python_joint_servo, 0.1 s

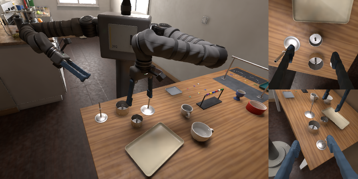R joints 70 73 -71 130 -75 58 -88, 393 -127 191, 3 81 -59, 90 23 37, 75. L joints 87 43 -77 114 -132 126 -111, 465 171 162, 0 0 -100, 68 -73 0, 101. Camera 946 204 553, -81 -10 -58, -17 98 6
right.servo_j([1.217, 1.280, -1.235, 2.260, -1.312, 1.012, -1.530])
right.gripper.move(0.075)
left.servo_j([1.518, 0.751, -1.345, 1.988, -2.305, 2.201, -1.936])
left.gripper.move(0.101)

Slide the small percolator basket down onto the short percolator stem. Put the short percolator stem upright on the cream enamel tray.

right.servo_j([1.071, 1.340, -1.256, 2.277, -1.221, 0.753, -1.451])
right.gripper.move(0.057)
left.servo_j([1.466, 0.743, -1.347, 1.969, -2.340, 2.171, -1.850])
left.gripper.move(0.094)
